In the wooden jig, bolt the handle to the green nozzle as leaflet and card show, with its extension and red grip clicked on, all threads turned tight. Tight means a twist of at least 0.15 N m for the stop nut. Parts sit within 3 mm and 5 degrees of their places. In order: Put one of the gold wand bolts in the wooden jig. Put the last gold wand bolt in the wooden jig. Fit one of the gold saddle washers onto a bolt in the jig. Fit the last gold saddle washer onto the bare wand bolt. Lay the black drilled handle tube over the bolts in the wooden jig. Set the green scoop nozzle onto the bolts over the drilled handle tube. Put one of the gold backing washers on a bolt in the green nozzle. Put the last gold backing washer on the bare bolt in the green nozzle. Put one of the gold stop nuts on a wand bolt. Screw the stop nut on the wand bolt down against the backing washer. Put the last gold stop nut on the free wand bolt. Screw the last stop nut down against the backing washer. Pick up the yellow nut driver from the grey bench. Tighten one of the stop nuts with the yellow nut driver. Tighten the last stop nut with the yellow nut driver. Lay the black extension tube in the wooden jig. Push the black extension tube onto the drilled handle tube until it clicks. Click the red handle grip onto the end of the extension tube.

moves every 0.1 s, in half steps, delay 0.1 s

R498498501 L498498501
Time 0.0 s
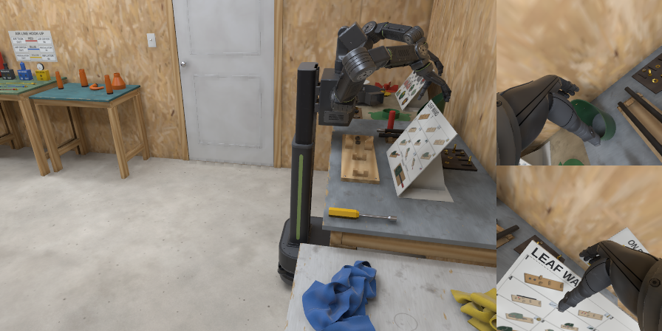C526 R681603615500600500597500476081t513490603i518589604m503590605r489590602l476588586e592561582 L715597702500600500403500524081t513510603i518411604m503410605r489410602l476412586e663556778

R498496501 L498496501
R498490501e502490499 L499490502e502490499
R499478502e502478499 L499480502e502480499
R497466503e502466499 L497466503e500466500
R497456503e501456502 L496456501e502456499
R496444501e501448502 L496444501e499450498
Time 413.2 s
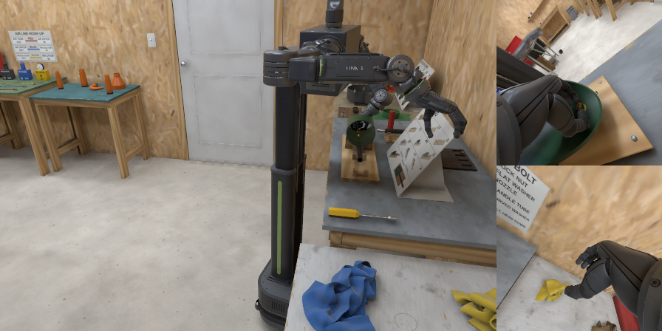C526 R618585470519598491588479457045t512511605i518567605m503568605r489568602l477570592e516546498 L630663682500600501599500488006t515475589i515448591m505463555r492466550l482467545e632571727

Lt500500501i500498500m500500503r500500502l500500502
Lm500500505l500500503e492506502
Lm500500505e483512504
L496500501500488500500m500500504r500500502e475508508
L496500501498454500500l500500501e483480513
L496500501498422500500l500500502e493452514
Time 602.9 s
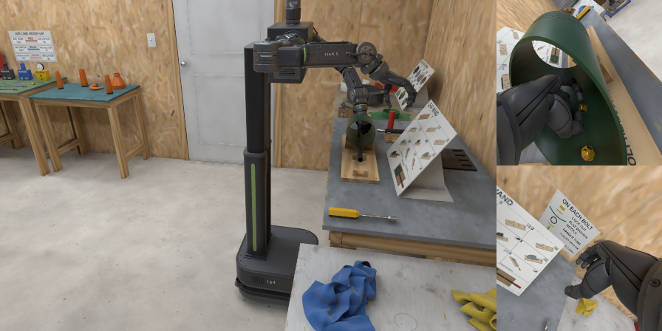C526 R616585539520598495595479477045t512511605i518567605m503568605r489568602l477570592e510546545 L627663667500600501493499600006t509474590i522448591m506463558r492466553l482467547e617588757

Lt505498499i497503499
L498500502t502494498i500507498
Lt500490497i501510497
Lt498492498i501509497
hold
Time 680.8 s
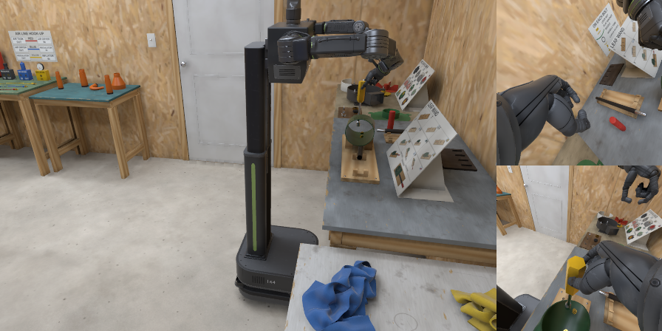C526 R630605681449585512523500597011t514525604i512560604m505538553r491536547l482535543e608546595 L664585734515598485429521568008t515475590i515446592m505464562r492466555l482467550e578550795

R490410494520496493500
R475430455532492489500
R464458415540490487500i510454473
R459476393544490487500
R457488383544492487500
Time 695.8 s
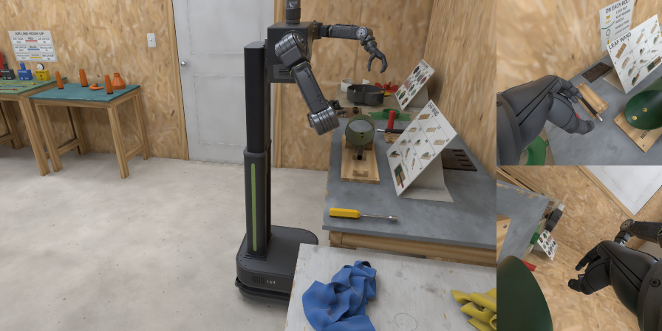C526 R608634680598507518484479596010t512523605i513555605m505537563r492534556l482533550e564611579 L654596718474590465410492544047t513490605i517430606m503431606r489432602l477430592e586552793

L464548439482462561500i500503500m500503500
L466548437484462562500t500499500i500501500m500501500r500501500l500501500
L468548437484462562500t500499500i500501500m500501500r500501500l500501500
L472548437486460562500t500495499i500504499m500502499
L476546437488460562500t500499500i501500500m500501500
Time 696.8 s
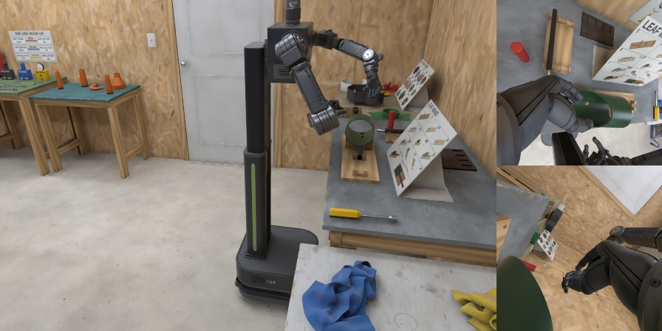C526 R608634680598507518484479596010t512523605i513555605m505537563r492534556l482533550e564611579 L642616690445535424441420505040t513487604i517434605m503434606r489434602l477432592e603563783

L474558445496466564500e533540463
L471560447496468566500e529542463
L469562449498470566500
L467560449498470568500
L465556447500472568500
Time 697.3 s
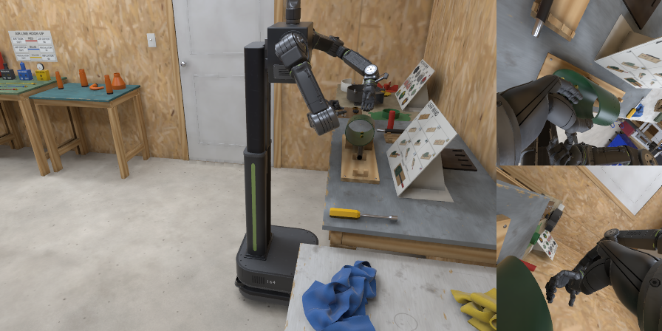C526 R608634680598507518484479596010t512523605i513555605m505537563r492534556l482533550e564612579 L637628678455507411486401499040t513487604i517434605m503434606r489434602l477432592e610572775

L464546441500476562500
L466530435501484542500
L472514439501492522500
L481504457
hold
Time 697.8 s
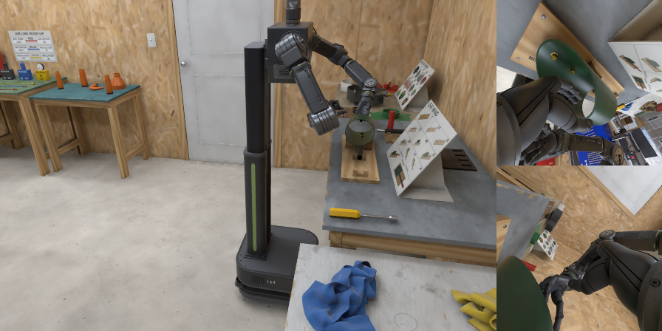C526 R608634680598507518484479596010t512523605i513555605m505537563r492534556l482533550e564612579 L631635666467493406521402500040t513487604i517434605m503434606r489434602l477432592e614581766

hold
L498498500500500500500
hold
hold
L494496490500500498500
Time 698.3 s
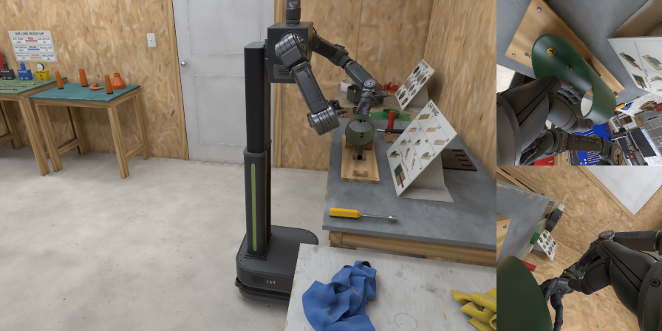C526 R608634680598507518484479596010t512523605i513555605m505537563r492534556l482533550e564612579 L630635664468493406522402500040t513487604i517434605m503434606r489434602l477432592e615582765

L487492480
L481490471500500496500
L481492465
L483494462
L483496462
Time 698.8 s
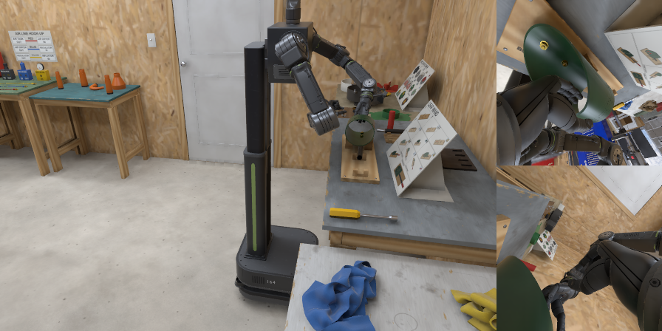C526 R608634680598507518484479596010t512523605i513555605m505537563r492534556l482533550e564612579 L628634659468494406520402500040t513487604i517434605m503434606r489434602l477432592e616582763

L487496470
hold
L496498494
hold
hold
Lt500496500i500504500m500505499r500504500l500504500
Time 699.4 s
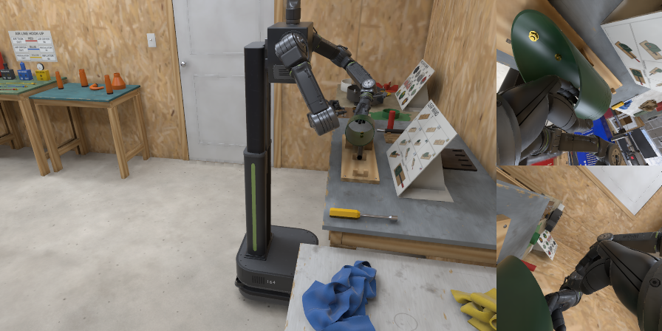C526 R608634680598507518484479596010t512523605i513555605m505537563r492534556l482533550e564612579 L626634655468494406520402500040t513487604i517434605m503434606r489434602l477432592e618583760

Lt500495500i500505500r500505500l500505500
Lm500505500r500505500l500505500
Lt500496500i500504500m500504500r500505500l500505500
Lt500496500i500504500m500504500r500505500l500505500
Lt500496500i500504500m500505500r500505500l500505500
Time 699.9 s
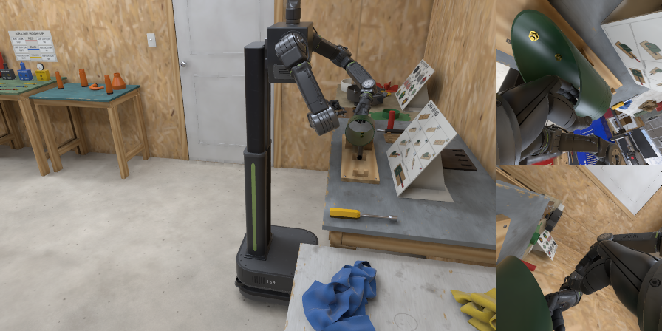C526 R608634680598507518484479596010t512523605i513555605m505537563r492534556l482533550e564612579 L626634655468494406520402500029t513482604i517440605m503440605r489440602l477439592e618583760

Lt500496500i500504500m500505500r500505500l500505500
Lt500496500i500504500m500505500r500505500l500501500
Lt500496500i500504500m500505500r500505500l500499500
Lt500496500i500504500m500505500r500505500l500499500
Lt500495500i500504500m500505500r500505500
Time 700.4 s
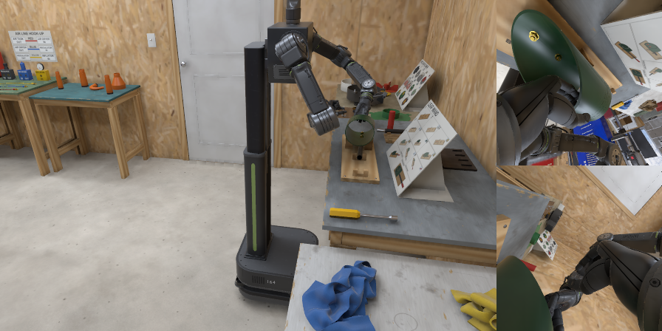C526 R608634680598507518484479596010t512523605i513555605m505537563r492534556l482533550e564612579 L626634655468494406520402500016t513476605i517446605m503448605r489448602l477441592e618583760

Lt500495500i500504500m500505500r500506500
Lt500495500i500504500m500505500r500500499
Lt500495500i500504500m500505500
Lt500495500i500504500m500505500
Lt500495500i500505500m500500499
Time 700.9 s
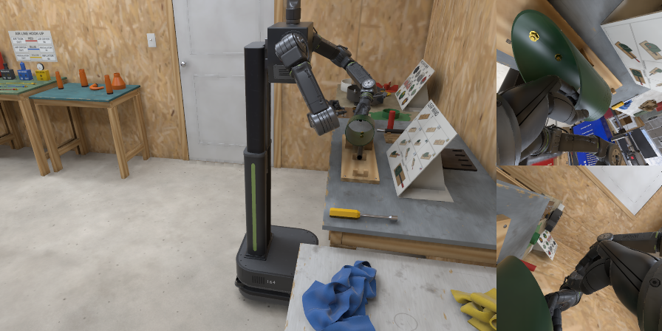C526 R608634680598507518484479596010t512523605i513555605m505537563r492534556l482533550e564612579 L626634655468494406520402500003t513469605i517452605m503454606r489449602l477441592e618583760

Lt500498500i500505500m500500499
Lt500497499m500503499
Lt502479491i499509496m501509497r501502499l500501500
Lt505465479i499517490m501513494r501504499l500502500
Lt507459470i499522486m501515492r501505498l500503500
Lt507460471
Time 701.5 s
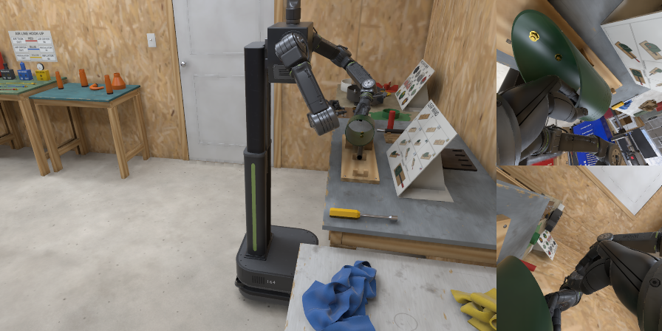C526 R608634680598507518484479596010t512523605i513555605m505537563r492534556l482533550e564612579 L626634655468494406520402500000t513466604i517456605m504455606r490450602l477442592e618583760

Lm501515491r500505498l500504499
hold
hold
L496500498
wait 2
L496498498502502500500
L496494494504500502500
L496492492506500502500e514484492
L496488490506498502500
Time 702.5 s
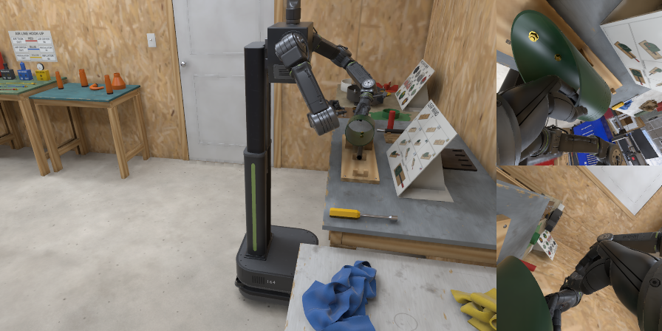C526 R608634680598507518484479596010t512523605i513555605m505537563r492534556l482533550e564612579 L626634655467494406519402499000t513465604i517456605m503455606r489450601l477443591e618583760

L496486492508500502500
L498486494508498504500
L500488496508498506500
L500492498506496508500
L502496498504494510500
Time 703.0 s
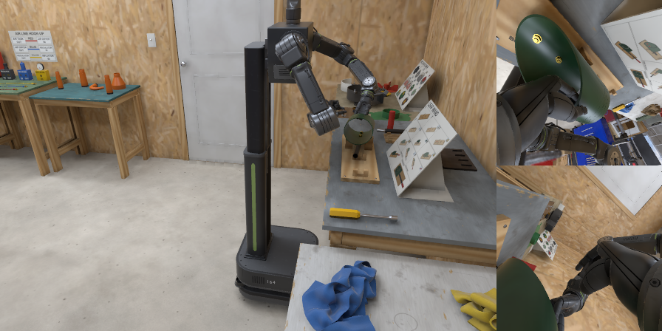C526 R608634680598507518484479596010t512523605i513555605m505537563r492534556l482533550e564612579 L626632653468499405521402494000t513464604i517455605m503455606r489451601l477444591e621579759

L502498500504494510500
L502498502504494512500
L502498504506494512500
L502498504506492512500
L500500506506492510500
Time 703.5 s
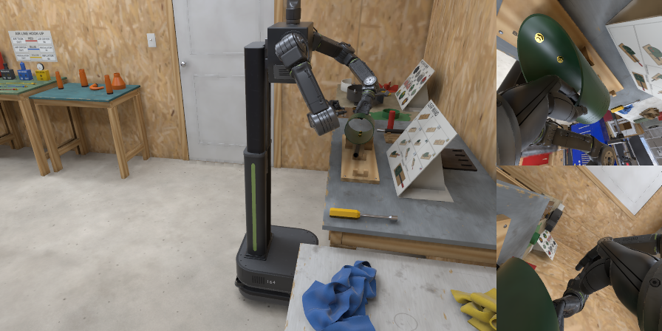C526 R608634680598507518484479596010t512523605i513555605m505537563r492534556l482533550e564612579 L628631653472500404528404492000t513464604i517455605m503455606r489451601l478443591e621579758

L500502506504492510500t506462472l498502500
hold
hold
hold
L498500504
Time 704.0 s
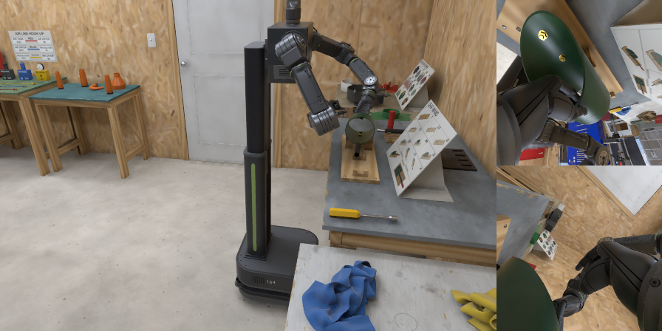C526 R608634680598507518484479596010t512523605i513555605m505537563r492534556l482533550e564612579 L628632653476501403532406491000t513465604i517456605m503455605r490450601l478443591e621578758

L500498502t507461472l496503500
L502494500
L500492496504498502500
L500490494506496502500
L498490490510494502500
L498488488510494500500t507462473i499523487l498504500
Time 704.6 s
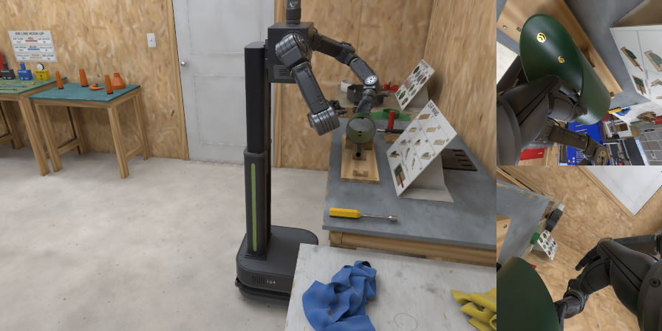C526 R608634680598507518484479596010t512523605i513555605m505537563r492534556l482533550e564612579 L629631653476502403532406490000t513464604i517455605m503455606r490451601l477443591e622578758

L498488486510494500500i499525486m501516491
L500490488508494500500
R498500500 L500494494506496502500t505463474m501516491l500503500
L498496498
hold
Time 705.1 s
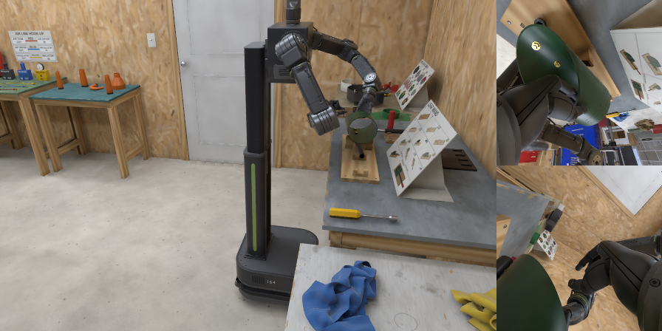C526 R608634680598507518484479596010t512523605i513555605m505537563r492534556l482533550e564612579 L630630650480508402533407486000t514463603i517454605m504455606r490451601l476445592e624574756

Lt505464474i498525485l500504499
hold
hold
hold
hold
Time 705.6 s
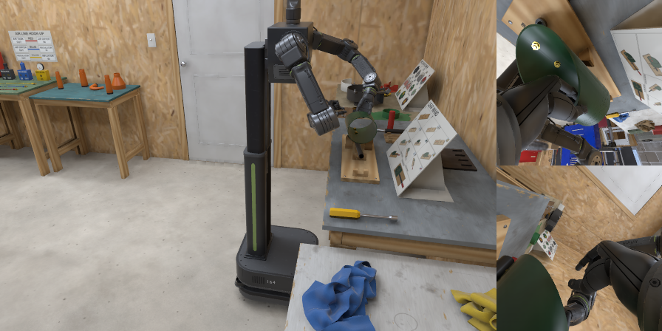C526 R608634680598507518484479596010t512523605i513555605m505537563r492534556l482533550e564612579 L629630650481509402533407485000t515463603i518454605m504455606r490452601l476446592e624574756

L496496502500502498500
L496496504500504494500
L496496506500504492500t504464474r500503499l501503500
L496496508500504490500
L496496508498504492500
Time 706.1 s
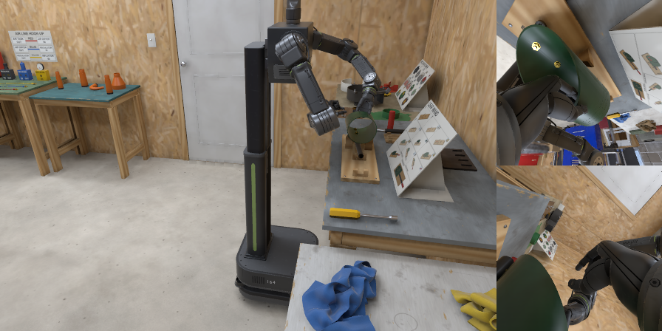C526 R608634680598507518484479596010t512523605i513555605m505537563r492534556l482533550e564612579 L629630651479509403530406485000t515463603i518454605m504455606r490452601l476446592e624574756

L496496508498506492500
L496498508498506492500
L496500508500504490500
L496502508498504490500
L494502508498504492500
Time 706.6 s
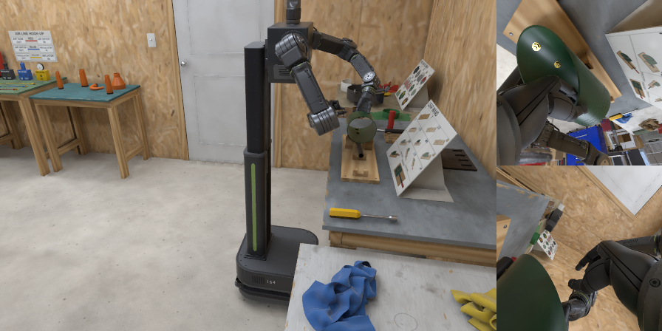C526 R608634680598507518484479596010t512523605i513555605m505537563r492534556l482533550e564612579 L629630653476509403523404485000t515463603i518454605m504455606r489452601l477446592e623573758

Lt503464475
L496498502500502498500
hold
hold
hold
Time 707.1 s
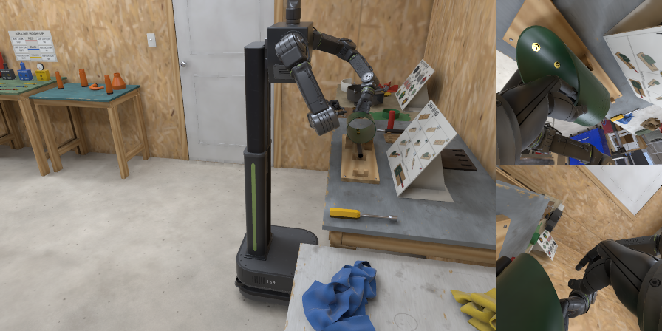C526 R608634680598507518484479596010t512523605i513555605m505537563r492534556l482533550e564612579 L629630654475509404518403486000t514463603i518454605m504455606r489452601l477447592e623573759

hold
L496498502
L496498502500500498500
L496500504502500496500
hold
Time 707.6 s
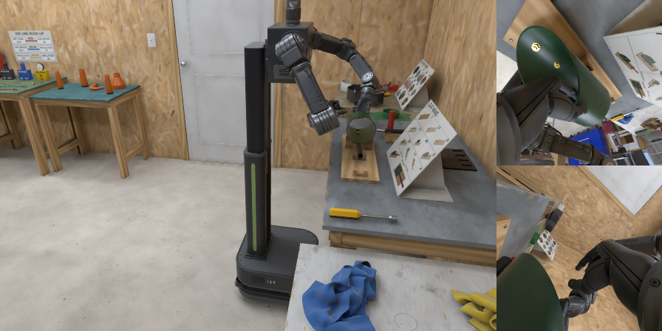C526 R608634680598507518484479596010t512523605i513555605m505537563r492534556l482533550e564612579 L629630654475509404518403486000t514463603i518454605m504455606r489452601l477447592e623573759

L498500502502500496500t502465476i497526485l501503499
L498500502
L498500502500500498500
L496498502500500498500
hold
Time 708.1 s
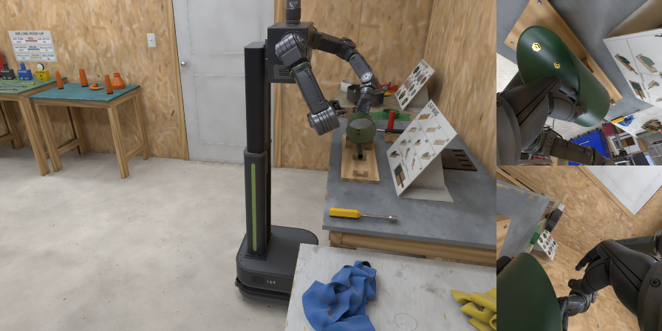C526 R608634680598507518484479596010t512523605i513555605m505537563r492534556l482533550e564612579 L629631655475510404515402485000t514463603i518454605m504456606r489452601l478447592e623573759

hold
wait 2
L498498500
L498500500
L498502500
L498502498
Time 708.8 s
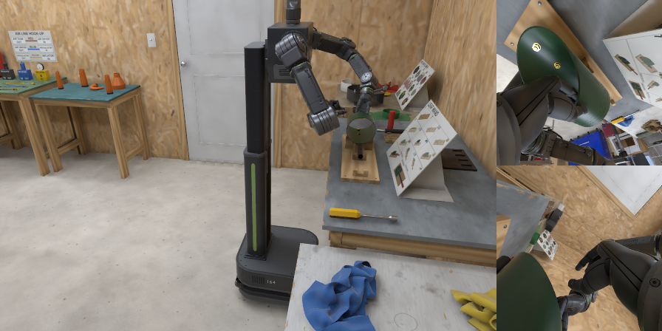C526 R608634680598507518484479596010t512523605i513555605m505537563r492534556l482533550e564612579 L629631655475511404515402485000t514463603i518454605m504456606r489452601l478447592e622573760

L498502498
hold
hold
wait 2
L496498500t502465477i497527484l499501500
L496500498
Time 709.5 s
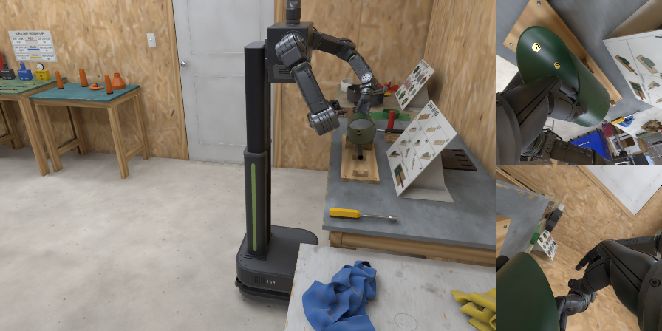C526 R608634680598507518484479596010t512523605i513555605m505537563r492534556l482533550e564612579 L629632655475511404515402485000t514463603i518454605m504456606r489452601l478447592e623573759

L496500498502500500500
L496500498
L496500498
L496500496502500500500t502465476l500502499
L498502496
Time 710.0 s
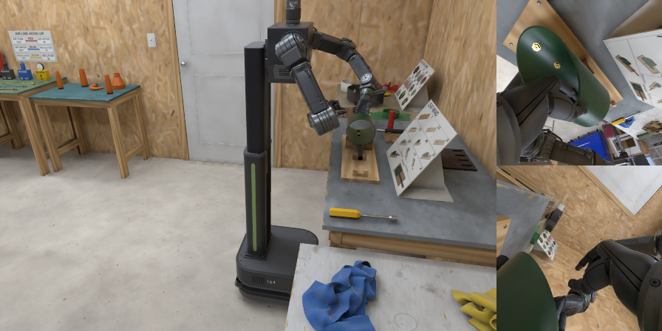C526 R608634680598507518484479596010t512523605i513555605m505537563r492534556l482533550e564612579 L629633655475511404515402485000t514464604i518454605m504456606r489452601l477447592e623573759

L498502498502500500500
L498500498502500500500
hold
hold
hold
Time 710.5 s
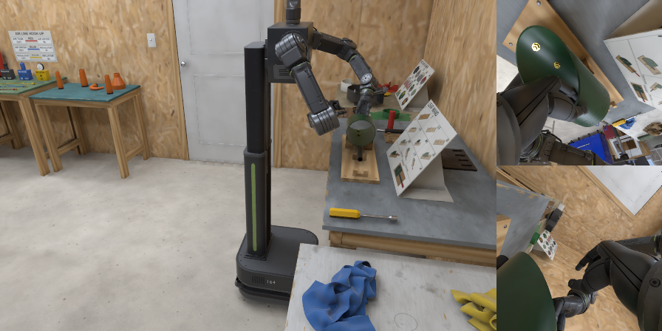C526 R608634680598507518484479596010t512523605i513555605m505537563r492534556l482533550e564612579 L629633654475513404514402484000t514464604i518454605m504456606r489452601l477447591e623573758

hold
L498500500
L498502500
hold
L496502500
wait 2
L498496500
